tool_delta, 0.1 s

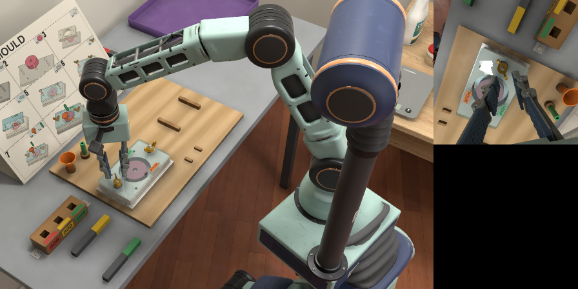R -229 1032 830, 0 100 0, -99 0 -15, 26. Base. Camera 1124, 1 75 66, 100 -1 0

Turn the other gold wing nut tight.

R487500500500500500474 B500500500
